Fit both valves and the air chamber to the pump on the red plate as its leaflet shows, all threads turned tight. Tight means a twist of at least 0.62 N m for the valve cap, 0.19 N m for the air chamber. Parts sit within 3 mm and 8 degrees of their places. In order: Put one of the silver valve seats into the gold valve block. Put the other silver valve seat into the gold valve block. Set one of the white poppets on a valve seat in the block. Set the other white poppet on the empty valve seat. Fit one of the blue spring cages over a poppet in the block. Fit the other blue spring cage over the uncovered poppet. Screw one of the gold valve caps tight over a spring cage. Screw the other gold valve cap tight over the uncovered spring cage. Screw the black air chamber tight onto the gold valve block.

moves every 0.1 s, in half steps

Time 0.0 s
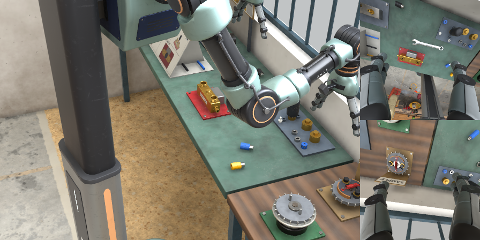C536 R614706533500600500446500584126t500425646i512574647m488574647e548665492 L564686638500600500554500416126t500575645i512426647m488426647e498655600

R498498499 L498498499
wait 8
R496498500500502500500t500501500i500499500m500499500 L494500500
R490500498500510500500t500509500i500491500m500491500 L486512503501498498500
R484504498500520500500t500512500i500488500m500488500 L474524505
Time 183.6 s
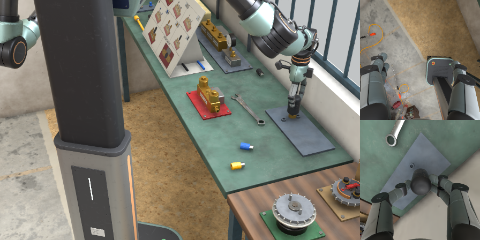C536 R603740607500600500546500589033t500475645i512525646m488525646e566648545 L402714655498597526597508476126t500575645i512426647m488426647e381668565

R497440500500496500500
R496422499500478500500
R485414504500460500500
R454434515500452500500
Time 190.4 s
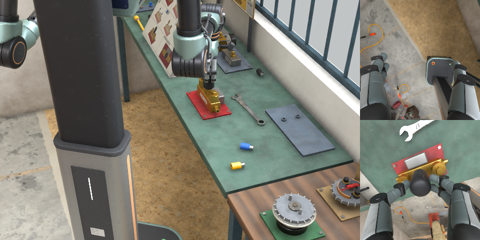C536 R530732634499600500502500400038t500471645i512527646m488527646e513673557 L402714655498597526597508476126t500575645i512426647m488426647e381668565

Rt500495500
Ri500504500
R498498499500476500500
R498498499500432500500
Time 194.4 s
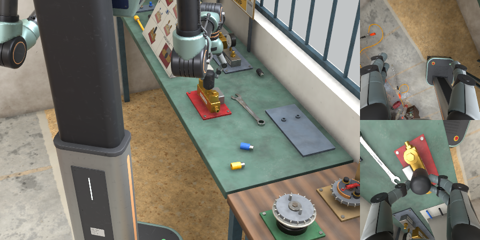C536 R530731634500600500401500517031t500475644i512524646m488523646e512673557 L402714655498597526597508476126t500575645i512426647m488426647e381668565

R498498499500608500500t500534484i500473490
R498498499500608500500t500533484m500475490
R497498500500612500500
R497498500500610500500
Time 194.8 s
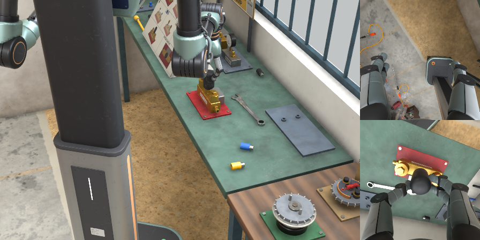C536 R530731634499600500437500577031t500475644i512524646m488523646e513673557 L402714655498597526597508476126t500575645i512426647m488426647e381668565

R497498500500610500500
R499498502500610500500
R499498502500612500500
R499498502500608500500
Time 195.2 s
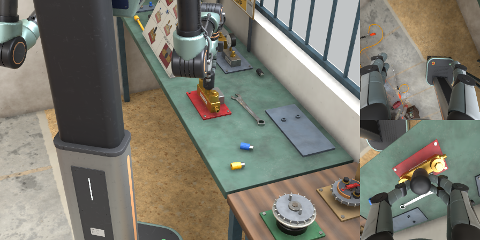C536 R530731634499600500515500599031t500475644i512524646m488523646e513673556 L402714655498597526597508476126t500575645i512426647m488426647e381668565

R499498502500610500500
R500498503500608500500
R500498503500610500500
R500498503500608500500
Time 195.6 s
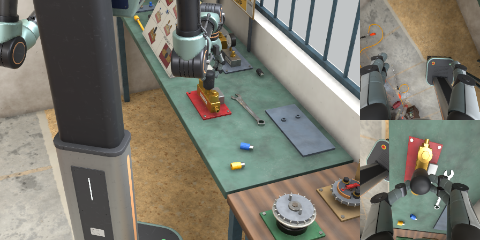C536 R530731634500600500588500548031t500475644i512524646m488523646e512673556 L402714655498597526597508476126t500575645i512426647m488426647e381668565

R500498503500610500500
R502498501500610500500
R502498501500610500500
R502498501500610500500
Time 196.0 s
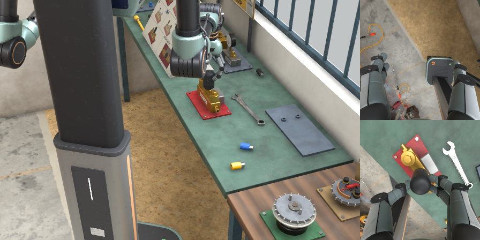C536 R530731634500600500595500468031t500475644i512524646m488523646e512673556 L402714655498597526597508476126t500575645i512426647m488426647e381668565

R502498501500610500500
R503498500500608500500
R503498500502610501500
R503498500502608501500
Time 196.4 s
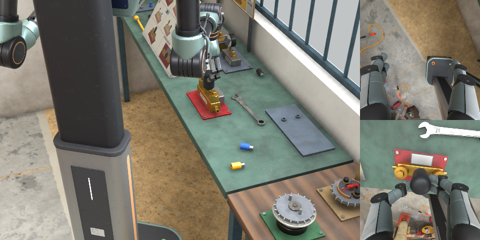C536 R530731634500600500540500408031t500475644i512524646m488524646e512673557 L402714655498597526597508476126t500575645i512426647m488426647e381668565

R503498500500584500500t500517494i500486496m500487496
R501498498500542500500t500499500i500499500m500499500
Rt500498500i500501500m500501500
Rt500498500i500502500m500502500
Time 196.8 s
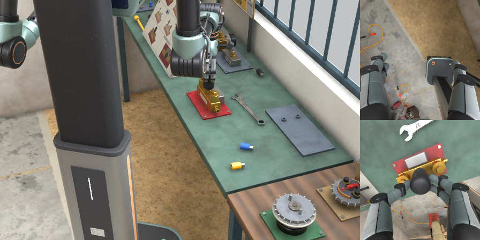C536 R530731634500600500502500400035t500473644i512525646m488525646e512673557 L402714655498597526597508476126t500575645i512426647m488426647e381668565

Rt500498500i500504500m500503500
Rt500495500i500507500m500507500
Rt500493501m500507500
Rt500495501
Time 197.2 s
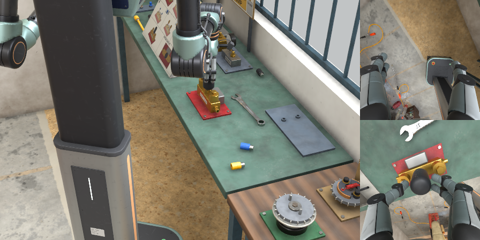C536 R530731634500600500503500400045t500468645i512531646m488531646e512673557 L402714655498597526597508476126t500575645i512426647m488426647e381668565

Rm500502500
R501500496
hold
R501498498
hold
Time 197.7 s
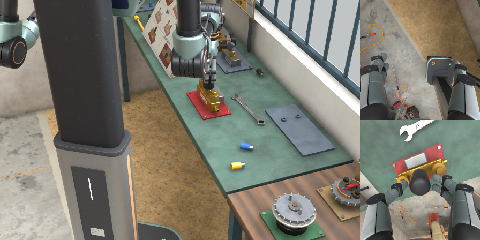C536 R530731634500600500503500400050t500466645i512533646m488533646e513673557 L402714655498597526597508476126t500575645i512426647m488426647e381668565

hold
R500498497500454500500
R500498497500408500500
R498500499500394500500
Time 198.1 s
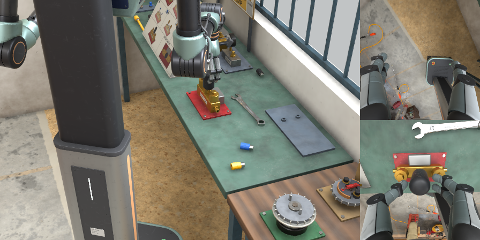C536 R530731634500600500545500411050t500466645i512533646m488533646e513673557 L402714655498597526597508476126t500575645i512426647m488426647e381668565

R500500500500392500500
R501498498500392500500
R500498497500390500500
R500498497502390501500
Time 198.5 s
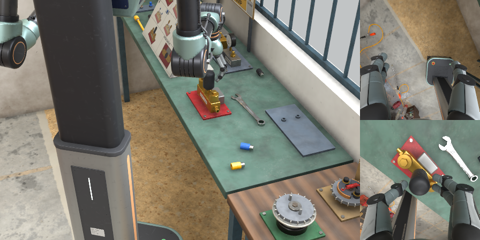C536 R530731634500600500592500462050t500466645i512533646m488533646e512673557 L402714655498597526597508476126t500575645i512426647m488426647e381668565

R498498499502388501500
R500498497501388498500
R500498497501392498500
R498498499500390500500
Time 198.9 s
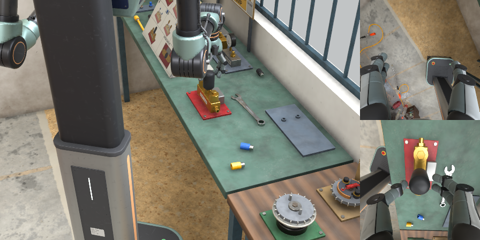C536 R530731634500600500590500543050t500466645i512533646m488533646e512673556 L402714655498597526597508476126t500575645i512426647m488426647e381668565

R500500500500390500500
R500500500500390500500
R500498497500390500500
R500498497500390500500
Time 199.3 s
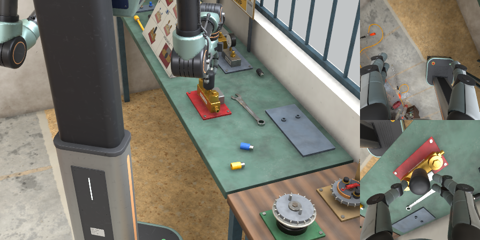C536 R530731634500600500529500596050t500466645i512533646m488533646e512673557 L402714655498597526597508476126t500575645i512426647m488426647e381668565

R500498497500390500500
R501498498500392500500
R500498500500390500500
R498498499500390500500
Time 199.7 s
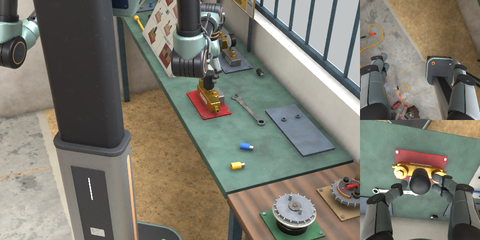C536 R530731634500600500441500581050t500466645i512533646m488533646e513673557 L402714655498597526597508476126t500575645i512426647m488426647e381668565

R500498497500390500500
R500500497500390500500
R500500497500388500500
R500498500500388500500
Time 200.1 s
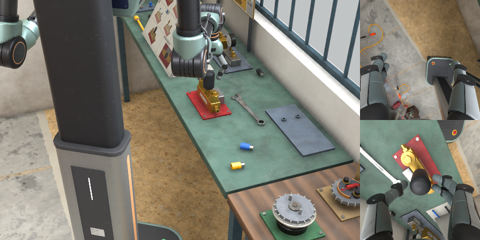C536 R530732634500600500402500521050t500466645i512533646m488533646e513673557 L402714655498597526597508476126t500575645i512426647m488426647e381668565

R500498500500392500500t500504500i500496500m500497500
R500498497501392498500t500507500i500494500m500494500
R500498497501392498500t500512498i500491499m500491499
R498498499500390500500t500502500i500498500m500498500
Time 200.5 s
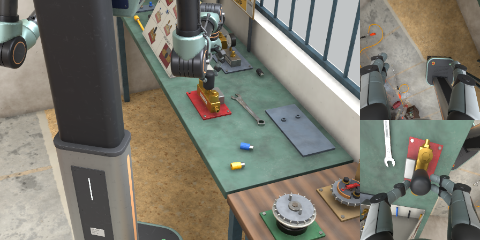C536 R530731634500600500418500442039t500472645i512528646m488528646e512673556 L402714655498597526597508476126t500575645i512426647m488426647e381668565

R498498499500398500500t500501500i500496500m500496500
R498500499500436500500t500510498i500493499m500493499
R500500497500486500500t500529488i500478493m500479493
R500498497500542500500t500542476i500467486m500468486
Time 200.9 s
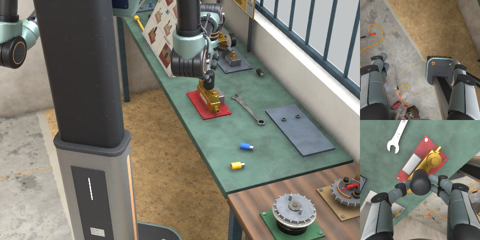C536 R530732634500600500453500412033t500475645i512524646m488525646e512673557 L402714655498597526597508476126t500575645i512426647m488426647e381668565

R500498497500586500500t500541476m500467486
R500498497500606500500t500539478m500468487
R498498499502610501500t500537480i500470488m500470488
R498496499502612501500t500536482i500472489m500471489
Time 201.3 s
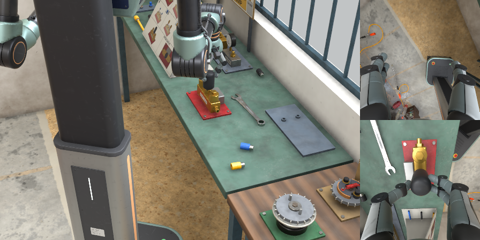C536 R530732634499600500403499475031t500476644i512524646m488525645e513673557 L402714655498597526597508476126t500575645i512426647m488426647e381668565

R498496499500608500500t500535482m500472489
R497498500500612500500t500534483i500473489
R497498500501610498500m500472490
R499496502501608498500t500533484i500474490m500473490
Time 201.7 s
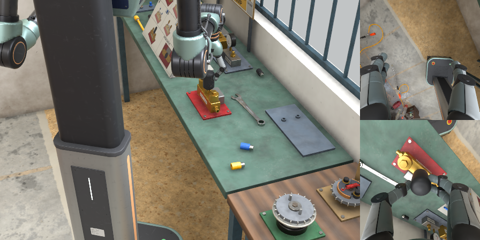C536 R530732634500600500411500545031t500476644i512524646m488525645e512673556 L402714655498597526597508476126t500575645i512426647m488426647e381668565

R499498502500610500500
R500498503500612500500
R500498503500610500500
R502498501500610500500
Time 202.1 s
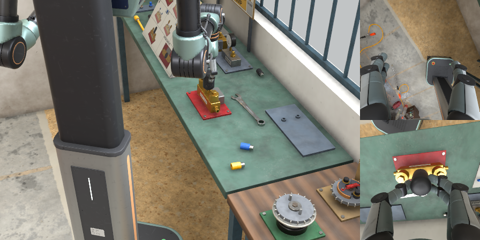C536 R530732634500600500473500596031t500476644i512524646m488525646e512673556 L402714655498597526597508476126t500575645i512426647m488426647e381668565

R502498501500612500500t500532485m500474491
R503498502498612499500
R503498502498608499500
R504498501501610498500i500475491
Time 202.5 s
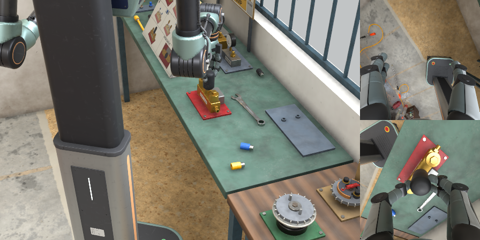C536 R530732634500600500553500585031t500475644i512523646m488524646e512673557 L402714655498597526597508476126t500575645i512426647m488426647e381668565

R504498501501610498500
R503498500500610500500
R504498498500608500500
R504498498500608500500t500531486i500476491m500475491
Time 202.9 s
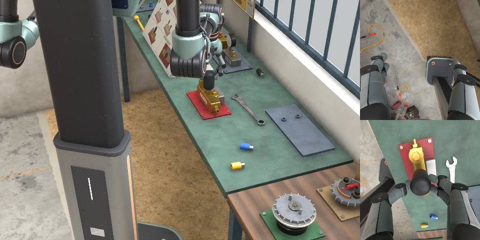C536 R530732634500600500598500519031t500475644i512523646m488524646e512673557 L402714655498597526597508476126t500575645i512426647m488426647e381668565

R504498498500612500500
R504498498500612500500
R502498497500608500500
R502498497500608500500
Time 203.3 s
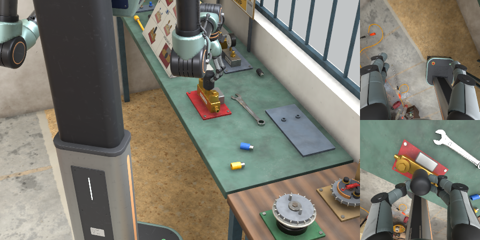C536 R530732634500600500580500441031t500475645i512523646m488524646e512673557 L402714655498597526597508476126t500575645i512426647m488426647e381668565

R502498497500610500500t500531486i500477491m500476491
R501498496500610500500
R501498496500604500500t500524491i500482494m500482494
R501498496500564500500t500508498i500494499m500494499
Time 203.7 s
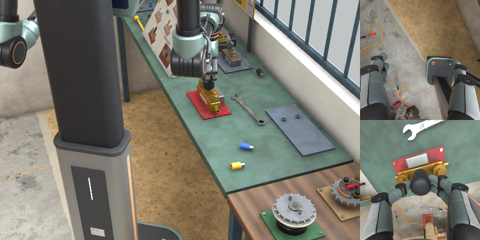C536 R530732634500600500507500400032t500475645i512523646m488524646e512673557 L402714655498597526597508476126t500575645i512426647m488426647e381668565

Rt500499500i500501500m500501500
Rt500498500i500502500m500502500
R500498497502500501500t500498500i500503500m500503500
Rt500497500i500504500m500504500
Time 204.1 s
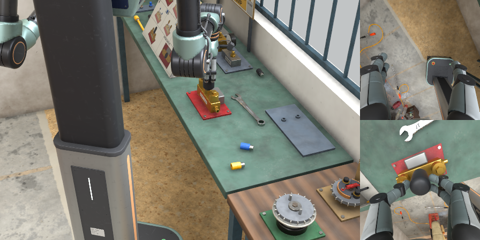C536 R530732634500600500503500400037t500472645i512526646m488527646e512673557 L402714655498597526597508476126t500575645i512426647m488426647e381668565

R501498498500500500500t500494500i500507500m500506500
Rt500494500
Rt500496500
R498500499500492500500
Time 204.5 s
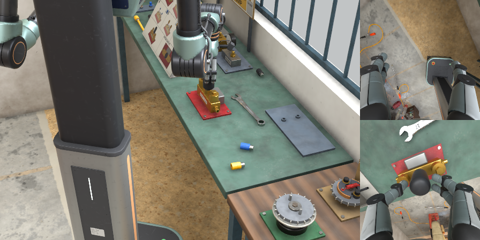C536 R530732634500600500503500400049t500466645i512532646m488532646e513673557 L402714655498597526597508476126t500575645i512426647m488426647e381668565

R498500499500454500500
R498498499500414500500
R500498497500396500500
R500498497500390500500
